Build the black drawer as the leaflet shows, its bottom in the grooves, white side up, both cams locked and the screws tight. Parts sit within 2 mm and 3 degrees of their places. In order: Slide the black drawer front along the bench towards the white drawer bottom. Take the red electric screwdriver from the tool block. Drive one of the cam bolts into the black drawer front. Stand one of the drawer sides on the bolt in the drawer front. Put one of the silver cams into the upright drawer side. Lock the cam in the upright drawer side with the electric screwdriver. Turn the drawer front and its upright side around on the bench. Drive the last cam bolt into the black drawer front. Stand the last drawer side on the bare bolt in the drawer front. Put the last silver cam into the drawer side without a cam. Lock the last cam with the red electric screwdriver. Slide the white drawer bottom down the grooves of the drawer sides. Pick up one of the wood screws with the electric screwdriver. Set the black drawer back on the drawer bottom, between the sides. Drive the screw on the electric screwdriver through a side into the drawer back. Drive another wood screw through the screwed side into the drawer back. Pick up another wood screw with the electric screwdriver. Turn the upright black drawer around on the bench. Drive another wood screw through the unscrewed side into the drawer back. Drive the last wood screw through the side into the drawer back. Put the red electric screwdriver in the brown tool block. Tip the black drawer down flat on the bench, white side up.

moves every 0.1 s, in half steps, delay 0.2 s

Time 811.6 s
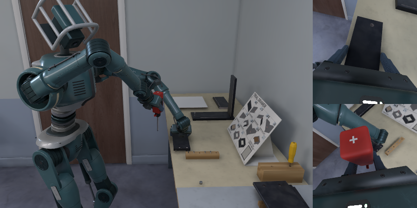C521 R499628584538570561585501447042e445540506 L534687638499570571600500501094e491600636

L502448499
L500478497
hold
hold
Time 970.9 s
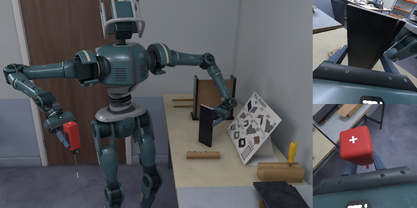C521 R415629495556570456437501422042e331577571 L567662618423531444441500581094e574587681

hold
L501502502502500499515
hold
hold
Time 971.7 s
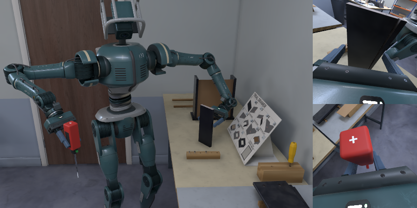C521 R415629495556570456437501422042e331577571 L567663618424532444441500581109e574587681

hold
hold
hold
hold
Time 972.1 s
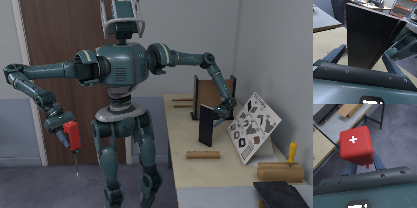C521 R415629495556570456437501422042e331577571 L567663618424532444441500581109e574587681

hold
hold
hold
hold
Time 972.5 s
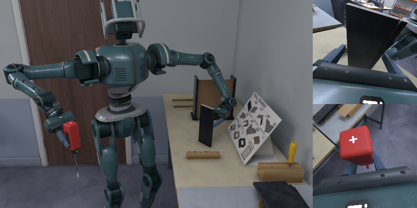C521 R415629495556570456437501422042e331577571 L568663618424532444441500581109e574587681

hold
hold
hold
hold
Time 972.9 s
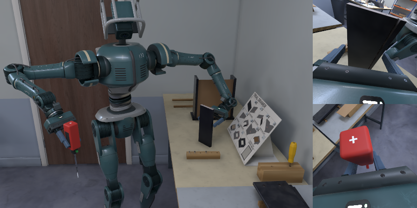C521 R415629495556570456437501422042e331577571 L568663618424532444441500581109e574587681

hold
hold
L518492515
L537482528
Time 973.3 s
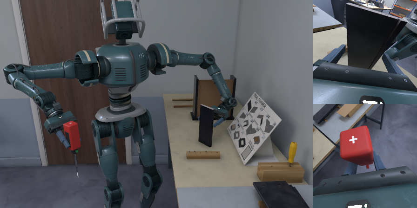C521 R415629495556570456437501422042e331577571 L568663618424532444441500581109e574587681

L546468534
L544452530
L529432521
L514414510
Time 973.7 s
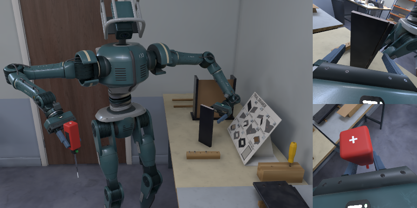C521 R415629495556570456437501422042e331577571 L576656624424532444441500581109e574584683

L492408496498502501500
L475408486
L457418474
L444430466e471474542
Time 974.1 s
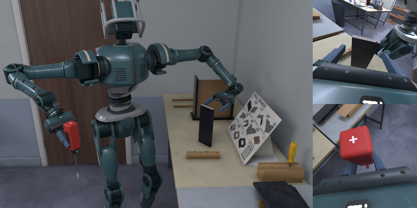C521 R415629495556570456437501422042e331577571 L575637624423532444441500581109e569575692

L434440458
L430448456
L427452456
L431456458
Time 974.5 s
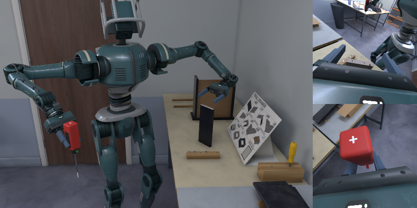C521 R415629495556570456437501422042e331577571 L562624616423532444441500581109e564571699

L457472474
L484490492
L500500500
hold
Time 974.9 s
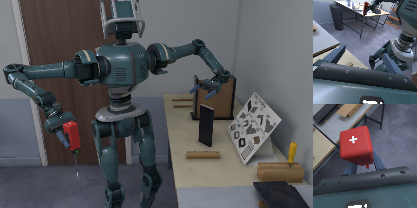C521 R415629495556570456437501422042e331577571 L552618610423532444441500581109e562569701

hold
hold
B499499503
B496497512
B491492525
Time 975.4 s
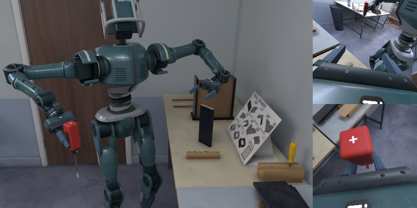C521 R415629495556570456437501422042e331577571 L552618610423531444441500581109e562569702

B486488538
B483484549
B480481559
B477477567
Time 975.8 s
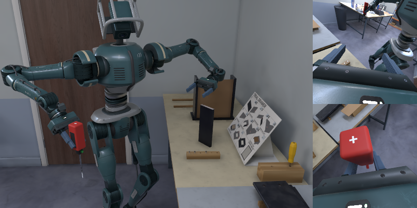C521 R423629495560570462446501416042e331577561 L547618623429531436433500574109e548569715

B476475572
B475474576
B474474578
B475475576
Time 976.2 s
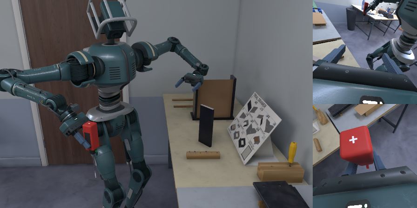C521 R438629495567570475465501406042e335577540 L533618647444531423419500558109e513569737

B476476573
B478478568
B480480560
B483484550
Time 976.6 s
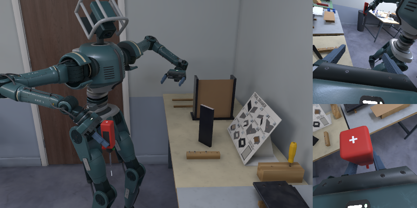C521 R453629499571570490486501401042e343577521 L513618668462531413408500540109e475569751

B487488538
B491492526
B496496513
hold
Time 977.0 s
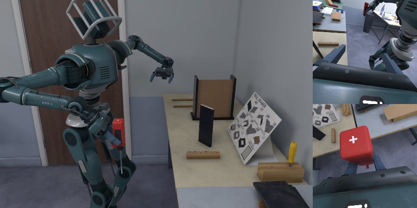C521 R462629503572570499498501400042e349577511 L500618677473531409404500528109e452569755

hold
hold
hold
L510510483511504492500
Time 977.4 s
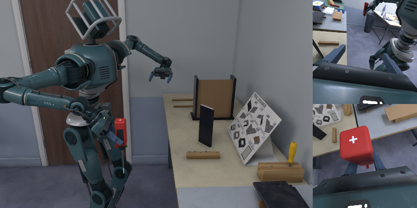C521 R462629503572570499498501400042e349577511 L500618678474531409404500528109e452569756

L522520465525506483500
L529524455529506479500
L529524458529506479500
L527524459529506479500
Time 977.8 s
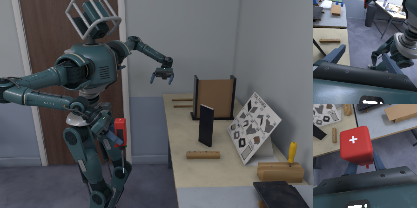C521 R462629503572570499498501400042e349577511 L504621672474546415405505531109e456571755

L528522460529506479500
L530522459529506479500
L530522459529506479500
L528522460529506479500
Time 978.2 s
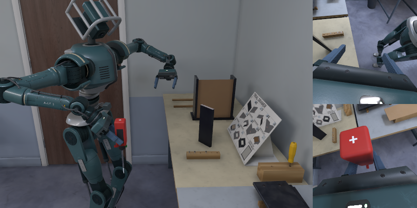C521 R462629503572570499498501400042e349577511 L510626663479567429408512538109e466576752

L530522462529508479500
L531520461529508479500
L531522461529506479500
L531520461529506479500
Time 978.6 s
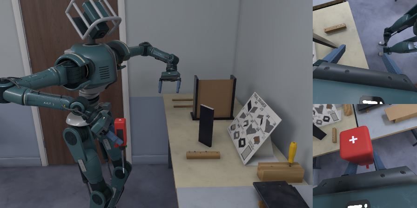C521 R462629503572570499498501400042e349577511 L516631654488583446413516546109e479581745

L532520463529506479500
L532520463529506479500e560510443
L531520461529506479500
L531518461529508479500
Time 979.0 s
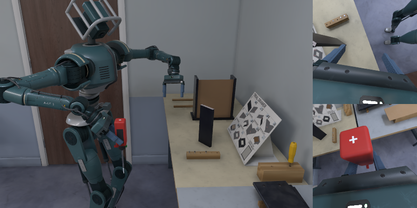C521 R462629503572570499498501400042e349577511 L523635646499594466417519553109e492585733

L531518461529508479500
L532518463529506479500
L534516461528506478500
L532516463529506479500
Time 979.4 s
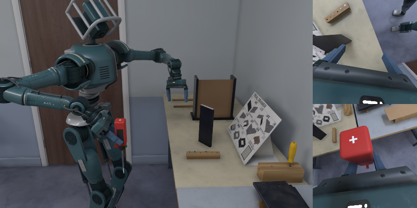C521 R462629503572570499498501400042e349576511 L530639637513598487423518561109e503587718

L531516461529508479500
L531516461529508479500
L531514461529508479500
L533512460529506479500
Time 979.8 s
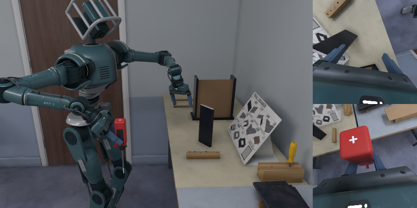C521 R462629503572570499498501400042e349576511 L537642629528596507429515569109e511588700

L533514460529506479500
L533514460529508479500
L531512461527508479500
L531512461528508478500
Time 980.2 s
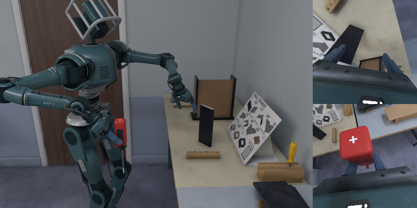C521 R462629503572570499498501400042e349576511 L545645620543587526434510575109e513587681

L533512460529508479500
L537516462529506479500
L537520469526506482500
L537530491518506487500
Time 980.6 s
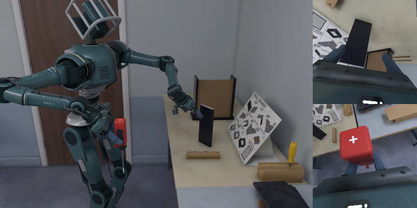C521 R462629503572570499498501400042e349576511 L552647612557571541439503579109e511589662

L538534512
L526526516
L511512509
hold
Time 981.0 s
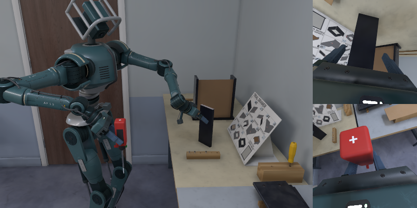C521 R462629503572570499498501400042e349576511 L559653612562565545441500581109e509592656

L500500500
hold
hold
L518514512502498499500
L538528522
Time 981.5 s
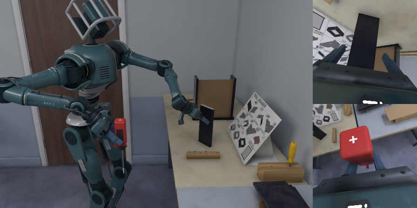C521 R462629503572570499498501400042e349576511 L560653612562565545441500581109e509592656

L540534526500498500500
L531528522
L524524517
L522522517
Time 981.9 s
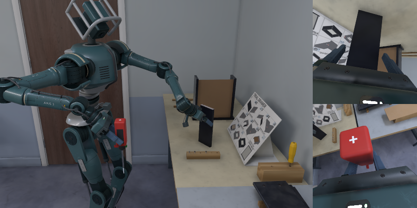C521 R462629503572570499498501400042e349576511 L567659617561564546440500580109e508595656

L512514511
hold
L500500500
L499500498500500500460
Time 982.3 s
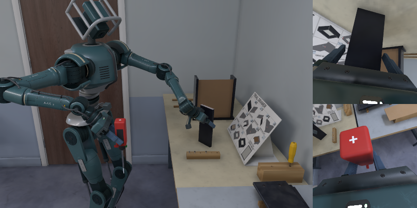C521 R462629503572570499498501400042e349576511 L570662619561564546440500580109e508597657

L500500500500500500460
L500500500500500500460
L500500500500500500460
L500500500500500500490
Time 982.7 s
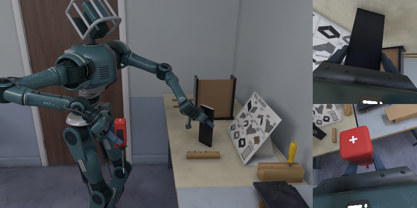C521 R462629503572570499498501400042e349576511 L570662619561564546440500580095e508597656

L500500500500500500490
L500500500500500500490
hold
hold
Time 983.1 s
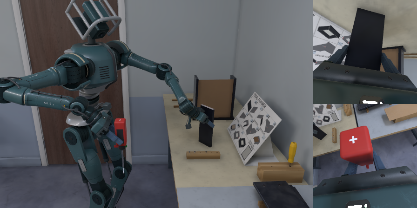C521 R462629503572570499498501400042e349576511 L570662619561564546440500580095e508597656

hold
hold
hold
hold
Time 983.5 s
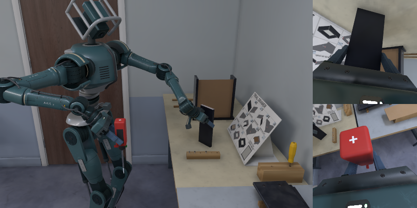C521 R462629503572570499498501400042e349576511 L570662619561564546440500580095e508597656

hold
hold
L502466499
L502432499
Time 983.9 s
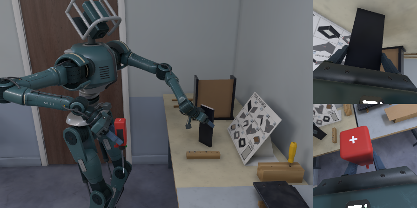C521 R462629503572570499498501400042e349576511 L570662619561564546440500580095e508597656

L503414500
L500420500
L500448500
L500478500
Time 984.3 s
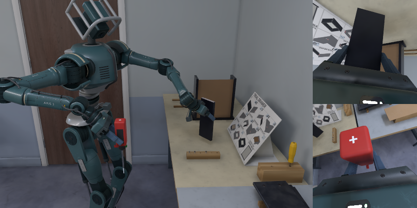C521 R462629503572570499498501400042e349576511 L570647619561564546440500580095e511588660

hold
hold
hold
L463498514
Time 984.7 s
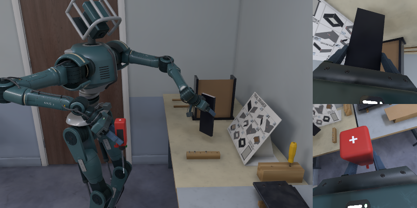C521 R462629503572570499498501400042e349576511 L570644619561564546440500580095e511587661

L426498527
L409496535
L411496533
L411498533e506470530
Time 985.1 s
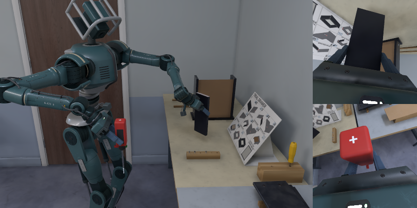C521 R462629503572570499498501400042e349576511 L558644623561564546440500580095e513585669

L411498533e505458518
L409496535e503452505
Re500500500 L415498533e500452497
L446498521e500466493
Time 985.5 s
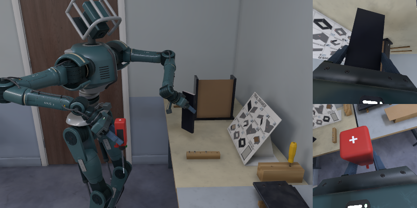C521 R462629503572570499498501400042e349576511 L539644630562564545440500580095e514578673

L480500509e499484496
L497500502e500498500
hold
hold
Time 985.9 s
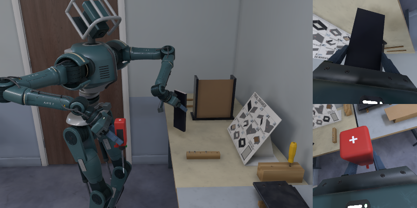C521 R462629503571570499498501400042e349577511 L533645633561564546440500580095e514574672

hold
B500503502
B501507506
B501512512
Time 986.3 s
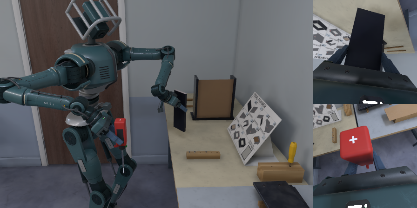C521 R462629503572570500499501400042e350577511 L533644633561564546440500580095e514574673

B501517517
B501522521
B502527524
B502530528
